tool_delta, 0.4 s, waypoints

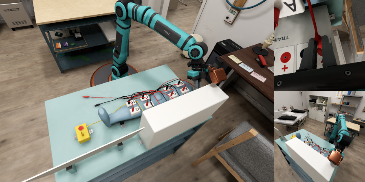R 407 644 539, 22 86 -46, 90 0 44, 11. Base. Camera 1651, 5 79 61, 100 -7 0

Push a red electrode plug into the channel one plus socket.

R490501506500500500489 B500500500
